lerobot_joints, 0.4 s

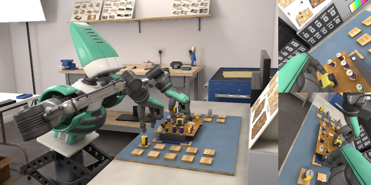R joints 128 72 -86 112 124 -74 -32, 482 -192 940, 1 3 -100, 27 96 3, 23, tips 15 20 125, 15 73 125, 7 43 74, -10 40 66, -22 39 59. L joints 121 21 -80 102 64 -95 78, 564 -33 925, 4 0 -100, -100 -1 -4, 17, tips 16 -24 124, 15 -66 125, 6 -45 62, -10 -43 56, -22 -42 51. Torso joints 95. Base. Camera 834 -1153 1282, -37 91 -20, 93 37 -3
{"right_j1.pos": 127.7, "right_j2.pos": 72.2, "right_j3.pos": -85.6, "right_j4.pos": 112.2, "right_j5.pos": 123.9, "right_j6.pos": -74.4, "right_j7.pos": -31.8, "right_grip.pos": 23, "right_thumb_x.pos": 15.2, "right_thumb_y.pos": 20.4, "right_thumb_z.pos": 124.7, "right_index_x.pos": 14.9, "right_index_y.pos": 72.6, "right_index_z.pos": 125.2, "right_middle_x.pos": 6.6, "right_middle_y.pos": 43.3, "right_middle_z.pos": 73.9, "right_ring_x.pos": -10.0, "right_ring_y.pos": 40.3, "right_ring_z.pos": 65.9, "right_little_x.pos": -21.7, "right_little_y.pos": 39.4, "right_little_z.pos": 59.4, "left_j1.pos": 120.8, "left_j2.pos": 20.5, "left_j3.pos": -80.4, "left_j4.pos": 101.6, "left_j5.pos": 63.7, "left_j6.pos": -94.6, "left_j7.pos": 78.4, "left_grip.pos": 17, "left_thumb_x.pos": 15.6, "left_thumb_y.pos": -24.2, "left_thumb_z.pos": 124.3, "left_index_x.pos": 15.2, "left_index_y.pos": -66.3, "left_index_z.pos": 125.2, "left_middle_x.pos": 6.4, "left_middle_y.pos": -45.2, "left_middle_z.pos": 62.5, "left_ring_x.pos": -10.5, "left_ring_y.pos": -42.5, "left_ring_z.pos": 55.7, "left_little_x.pos": -21.9, "left_little_y.pos": -41.6, "left_little_z.pos": 50.6, "t1.pos": 95.5, "forward.pos": 0.0, "left.pos": 0.0, "turn_left.pos": 0.0}

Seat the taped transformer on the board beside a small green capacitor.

{"right_j1.pos": 127.7, "right_j2.pos": 72.1, "right_j3.pos": -85.6, "right_j4.pos": 112.2, "right_j5.pos": 123.9, "right_j6.pos": -74.4, "right_j7.pos": -31.8, "right_grip.pos": 24, "right_thumb_x.pos": 15.3, "right_thumb_y.pos": 20.6, "right_thumb_z.pos": 124.7, "right_index_x.pos": 14.8, "right_index_y.pos": 72.2, "right_index_z.pos": 125.2, "right_middle_x.pos": 6.6, "right_middle_y.pos": 43.6, "right_middle_z.pos": 73.7, "right_ring_x.pos": -10.1, "right_ring_y.pos": 40.4, "right_ring_z.pos": 65.8, "right_little_x.pos": -21.5, "right_little_y.pos": 39.1, "right_little_z.pos": 59.1, "left_j1.pos": 120.2, "left_j2.pos": 20.6, "left_j3.pos": -80.1, "left_j4.pos": 100.6, "left_j5.pos": 64.7, "left_j6.pos": -94.2, "left_j7.pos": 77.1, "left_grip.pos": 1, "left_thumb_x.pos": 16.3, "left_thumb_y.pos": -35.3, "left_thumb_z.pos": 122.1, "left_index_x.pos": 17.1, "left_index_y.pos": -54.5, "left_index_z.pos": 122.3, "left_middle_x.pos": 6.4, "left_middle_y.pos": -44.4, "left_middle_z.pos": 62.9, "left_ring_x.pos": -10.7, "left_ring_y.pos": -42.8, "left_ring_z.pos": 55.3, "left_little_x.pos": -21.2, "left_little_y.pos": -40.7, "left_little_z.pos": 51.1, "t1.pos": 95.5, "forward.pos": 0.0, "left.pos": 0.0, "turn_left.pos": 0.0}
